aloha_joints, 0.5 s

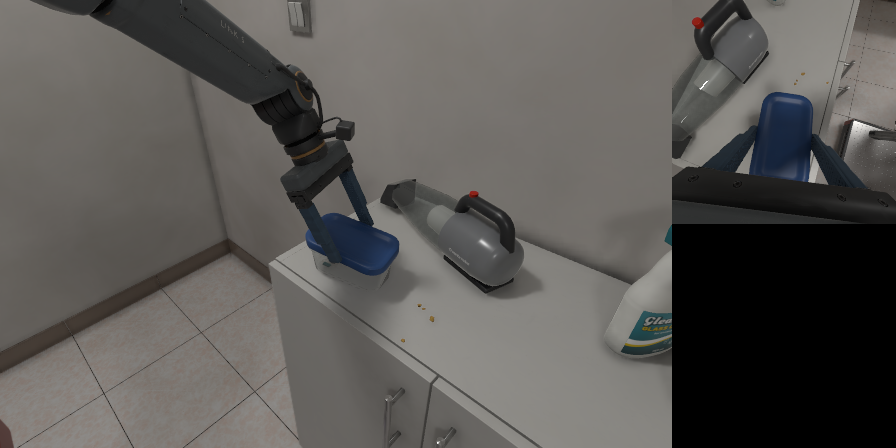R joints -13 26 101 -29 49 111, 692 43 89, 20 -33 -92, -97 -22 -13, 97. Torso joints 526. Camera 289 -391 519, 54 63 -56, 74 -67 -4
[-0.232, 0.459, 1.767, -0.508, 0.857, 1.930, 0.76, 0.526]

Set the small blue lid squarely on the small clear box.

[-0.244, 0.483, 1.744, -0.509, 0.860, 1.942, 0.70, 0.526]
